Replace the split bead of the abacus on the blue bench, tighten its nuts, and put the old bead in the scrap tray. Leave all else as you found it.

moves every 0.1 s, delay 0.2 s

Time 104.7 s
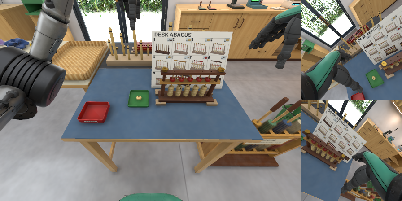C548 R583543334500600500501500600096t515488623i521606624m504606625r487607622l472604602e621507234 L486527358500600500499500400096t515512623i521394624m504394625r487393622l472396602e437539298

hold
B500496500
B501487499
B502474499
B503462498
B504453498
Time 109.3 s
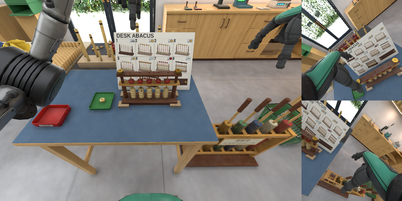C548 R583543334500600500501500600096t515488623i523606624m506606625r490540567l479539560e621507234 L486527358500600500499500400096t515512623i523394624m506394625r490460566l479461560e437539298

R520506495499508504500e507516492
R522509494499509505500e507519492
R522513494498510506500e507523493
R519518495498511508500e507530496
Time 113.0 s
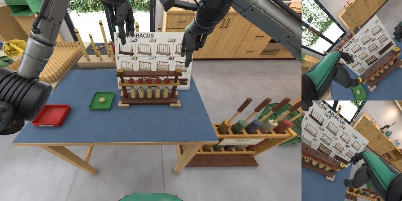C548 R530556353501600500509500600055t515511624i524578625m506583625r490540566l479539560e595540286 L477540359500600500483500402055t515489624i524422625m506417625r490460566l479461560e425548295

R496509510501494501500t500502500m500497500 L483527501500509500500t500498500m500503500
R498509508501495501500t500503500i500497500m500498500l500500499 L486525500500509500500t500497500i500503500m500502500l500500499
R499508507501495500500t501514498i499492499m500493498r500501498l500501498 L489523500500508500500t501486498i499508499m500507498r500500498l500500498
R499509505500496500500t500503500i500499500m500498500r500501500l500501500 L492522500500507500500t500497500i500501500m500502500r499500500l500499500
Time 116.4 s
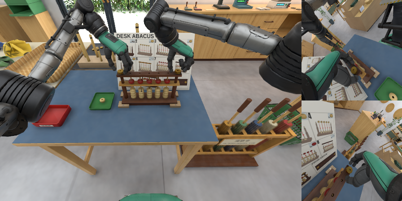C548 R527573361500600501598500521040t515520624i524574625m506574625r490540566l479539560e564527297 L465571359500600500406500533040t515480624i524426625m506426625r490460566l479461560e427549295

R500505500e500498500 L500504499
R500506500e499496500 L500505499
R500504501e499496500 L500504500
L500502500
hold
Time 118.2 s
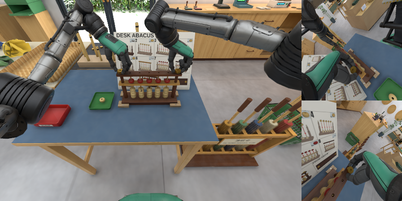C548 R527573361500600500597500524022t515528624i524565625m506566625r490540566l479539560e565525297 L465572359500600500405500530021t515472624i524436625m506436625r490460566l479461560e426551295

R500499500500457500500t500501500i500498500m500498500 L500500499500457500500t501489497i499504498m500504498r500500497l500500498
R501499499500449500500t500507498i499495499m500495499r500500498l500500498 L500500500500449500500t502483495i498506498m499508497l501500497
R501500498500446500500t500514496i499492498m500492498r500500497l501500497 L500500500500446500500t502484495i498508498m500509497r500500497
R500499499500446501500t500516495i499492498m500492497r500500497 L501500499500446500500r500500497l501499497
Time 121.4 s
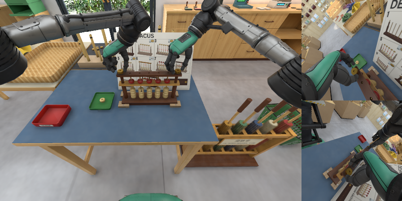C548 R527573360501600501407501464035t516521624i524571625m506571625r490541559l478540553e575536296 L465572359500600500598500482034t517479624i524430625m506429625r490458559l478459554e429522296

Rr500500502 Lr500499503l500500503
R500499500r500500502l500500502 Lt500499500r500500502
Rr500500502
Rr500500502l500500502
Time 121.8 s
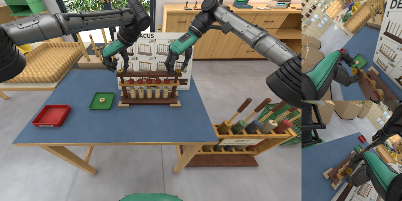C548 R527573361501600500407501464036t515521624i524572625m506572625r490540563l478539557e574536296 L465572359500600500598500482036t515479624i524428625m507428625r490460565l479461559e429521296

hold
Rr500500501
R501501500l501500501 L501502499
R503503500 L502504499e502497500
R504505500 L503504499e503496500
R503504500 L503503499e503496500
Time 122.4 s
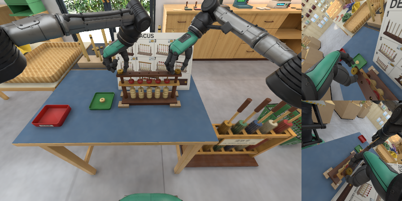C548 R527573361501600500407501464036t515521624i524572625m506572625r490540566l479539559e574536296 L465572359500600499598500482035t515478624i524428625m507428625r490460566l478461559e429522296

R502502500 Le502495499
hold
L500500500
hold
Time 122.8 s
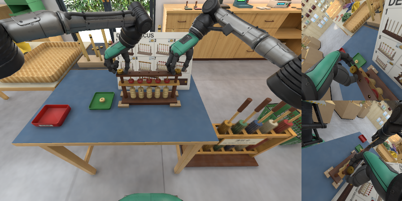C548 R528575361501600500407501464036t515521624i524572625m506572625r490540566l479539560e574537296 L466574359500600499598500482035t515478624i524428625m507428625r490460566l478461559e430520296

L500500500
Rm500501501 L500501500
R500501500 L500502500
R500502500 Le502497500
Lt501501501
Rm501501501
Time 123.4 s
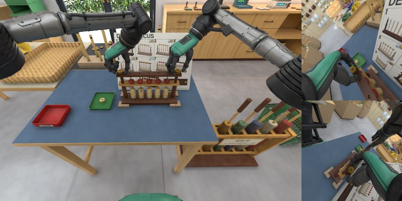C548 R528575361501600500407501464036t515521624i524572625m506571625r490540566l479539560e574537296 L466574359500600500598500482034t514478624i524428625m507428625r490460566l478461559e430520296

Rm501502501
R500502500500501499500
R500499500500509499500 L500499500500509500500e495490497
R500495500500521500500m500503502 L500495501500521500500
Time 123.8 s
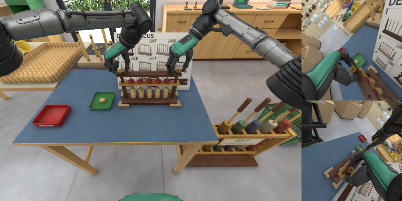C548 R528575361501600500407501464035t515521624i524572625m506571625r490540566l479539560e575537296 L466574359500600500598500482034t515478625i524428625m507428625r490460566l478461559e430519296

R500495500500536500500e542502482 L499495500500536500500e471484488
R500496499500549500500m499500500e549499476 L499496500500549500500e458491484
R499498498500555500500m500499499e546497473 L498498499500555500500
R498499498501556500500 L498499499500555500500
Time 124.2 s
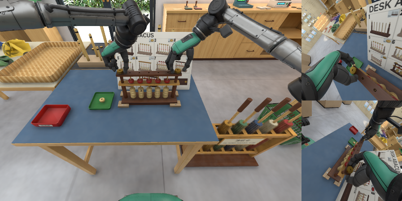C548 R528574361502600500400502500037t515521624i524572625m507574627r490540566l479539560e584538291 L466572359500600499585500448035t515478625i524428625m507428625r490460566l478461559e424514292

R497499499501554500500m500499499 L499500500500554499500
R498500499501553501500 L499500501500553499500
R499499500501552501500 L499499501500552499500
R499499500501551500500 L499499500500551499500e474512483
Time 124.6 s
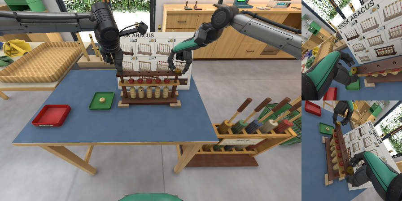C548 R527573361502600499430502571036t515521624i524572625m506572625r490540566l479539560e599535283 L466572359499600499523499403035t515479625i524428625m507428625r490460566l478461559e405515284

R499499501501550499500 L499499501500550498500
R499499501501549499500 L498500501500548498500
R499500501501549499500 L498500501500548498500
R499500501500551499500 L499500501500550499500e506528510
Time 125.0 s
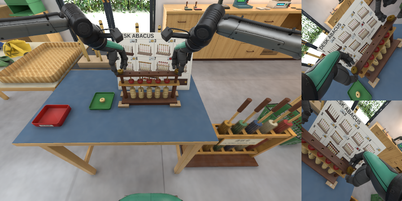C548 R527573361501600500495500600036t515521624i524572625m506572625r490540566l479539560e598531284 L466572359499600499452498412035t515479625i524428625m507428625r490460566l478461559e395520278

R500500500500553499500 L500500501500552499500
R500500500500555499500 L500501500499555499500
R500501500499556499500e446490519 L501500500499556499500
R500501499499549499500e451482513 L502500499499549499500
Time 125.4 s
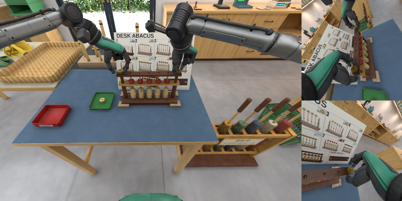C548 R527573361500600501563499578036t515521624i524572625m506572625r490540566l479539560e585530292 L465572359499600500406499466035t515479625i524428625m507428625r490460566l478461559e397530282

R500498500499538498500e460481506 L502499499499538499500
R500498499499523499500 L501499499500523500500
R500498499500510499500
L499499499500502501500
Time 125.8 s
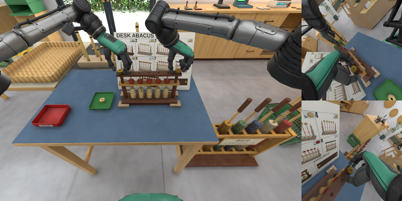C548 R527573361501600500597499525036t515521624i524572625m506572625r490540566l479539560e566525297 L466572359501600499404501529035t515479625i524428625m507428625r490460566l478461559e414533292

R500500499500500500500 L500499499
Ri500499500 Lt500497499m500501500
Rt500504500i500495500m500496500 L500501500t500493499i500504500m500505500
R500501500500499500500 L500501500500499500500
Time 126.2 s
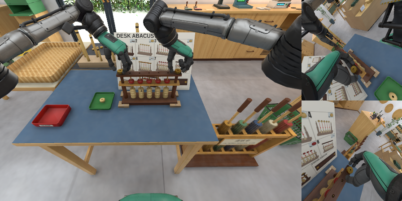C548 R527573361501600500598499521036t515521624i524572625m506572625r490540566l479539560e563524297 L466572359500600500406500533035t515478625i524428625m507428625r490460566l478461559e417533294

Rt500504500i500495500m500496500 L500501500i500504500m500505500
R500500500500499500500t500503500i500495500m500496500 L500500499500499500500t500497500i500504500m500505500
R501500500500499500500t500503500i500495500m500496500 L500500499500499500500i500504500m500505500
R500500499500498500500t500503500i500494500m500496500 L500500500500498500500t500497500i500504500m499500500
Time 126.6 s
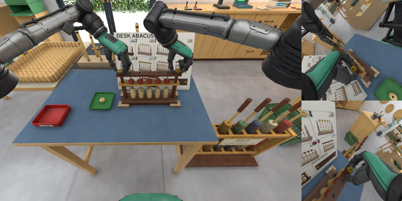C548 R527574361501600500598499522026t515526624i524566625m506567625r490540566l479539560e563524297 L466572359500600500405500532024t515472624i524433625m507434625r490460566l478461559e417533293

R500500499500491500500t500503500i499499500m500501500 L499500500500490500500t499500500i499500500m500501499
R499499499500480500500t500504500 L499500500500480500500t500494498i499502499m500504498r500500499l500500499
R499499499500466500500t500501500i499496499m500499500 L498500500500467500500t501489497i499505499m500506498r500500497l501500497
R500499499500454501500t500507498i499492498m500494499r500500498l500500499 L499500500500455501500t502488496i499507498m500507497
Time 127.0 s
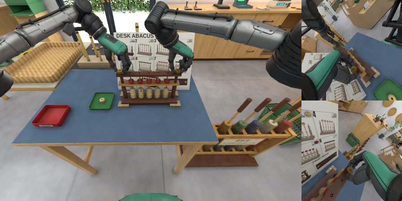C548 R527574361501600500595499531021t516528624i524564626m506565625r490540566l479539560e565524297 L466572359500600500403500523021t515471624i524434625m506435625r490460566l478461559e414533293

R500500499499448501500t500513496i499488497m500491497r500500497l500500497 L499500500500447500500t502487496i499508497m499508497r500500497l501499497
R500499498499446501500t500516495m500492497r500500497 L500499499501445500500t502487496i498509497r500500497
R500499498500446501500i498490497m500492497r500500497l501500497 L500499499501446500500m500506498l500500498
R500499499500445501500i498490497r500500497 L501499499501446500500r500500497l500500498
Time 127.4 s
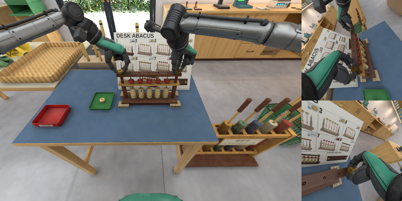C548 R527574361501600499557500582018t516530624i524561626m506564625r490540564l479539558e581524292 L465573359499600499409498459017t515469623i524435625m506438624r490460562l479460556e399533284

R501499499500445501500r500500497l501501498 L501499500501446500500l500500498
R501499499500446501500t499515495r500500497l500500498 L501499500500446500500i499508498r500499497l500499498
R501500500500446501500 L502499500500446500500
R501500501500445501500m499491497r500501497l500500498 L501499500500445501500
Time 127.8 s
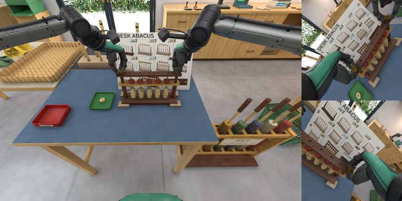C548 R527574361502600499482501598017t516530624i524561626m507564625r490540560l479540555e597528284 L465573359499600499464499407017t515469623i524435625m506438624r490460559l479460553e393528279

R502499501500445501500 L501500500501445501500t503486496r500499499l500499499
R502499501500446501500 L501500500501445501500
R502499501499446501500i498491497r499501499l500501499 L501500500500446501500
R502500501499445501500 L501500500499445501500t504486496r499499499
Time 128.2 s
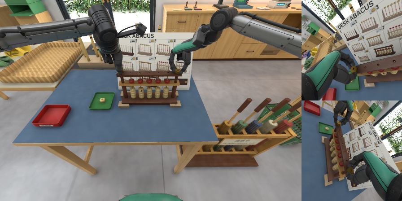C548 R527574361502600501418502557017t516530624i524561626m506564625r490541557l479540552e600534283 L466573359501600500539500408017t514469623i524435625m506438624r490459557l478459552e402525285

R502500501500447502500 L501500499500447501500
R501500500500455502500r500501499l500501499 L501500498500455501500
R501500500500467501500 L501500498499467500500
R501500500499482500500 L501500498499482500500
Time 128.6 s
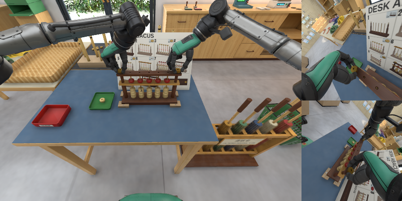C548 R528574361500600502401500485017t516530624i524561626m506564625r490542557l478541552e586538291 L466572359501600502592500460017t515469624i524435625m506438624r490458556l478458551e420525294

R500500500499493499500
L500500499
hold
Rt499511497i499493498m500493497 Lt501489497i499506498m500503499e501495500
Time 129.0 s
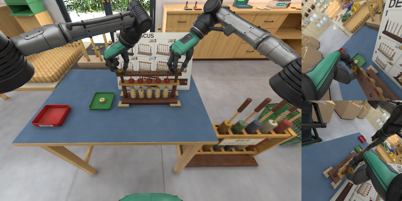C548 R528574361499600502407500463017t516530624i524561626m506564625r490542556l478542551e576537295 L466573359501600501598499482017t516469624i524435625m506438624r490458556l478458551e428527296

R501499500500501500500t500504499i500498499m500498499 L500499500t500496499i500502499m500501499
R501498499t500499500i500501500m500501500 L500499501t500501500i500499500m500499500e501492499
R501498499499502500500t500499500m500501500 Lt500501500i500499500m500499500e501493499
R500498499499504500500t500498500i499501500m500501500 L499499500500503500500t500502500i500498500m500498500
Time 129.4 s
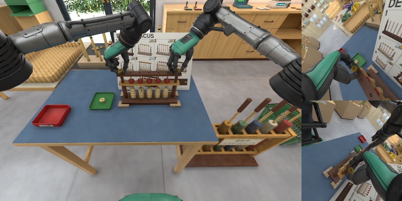C548 R528574361499600502407500463019t516530624i524562626m506565626r490542556l478542551e576537295 L466573359501600501598500481019t516470624i524434625m506438624r490458556l478458551e428526296

R499499500500512500500t500498500i500502500m500502500 L499498501500512500500t500502500i500497500m500497500e491486495
R499500500500524500500t500494500i500507500m500505500r500499502l500499501 L499499500500524500500t500505500i500495500m500493500r500501501l500501501
R500499499499539500500t500493500i500511499m500506499r500497503e543504480 L500499500500539500500t500506500i500497500r500503503l500501504e469487487
R500500499499550500500t499496500i499508499r500499506l501498505 L499500500500550500500m500495501r500501506l500501503
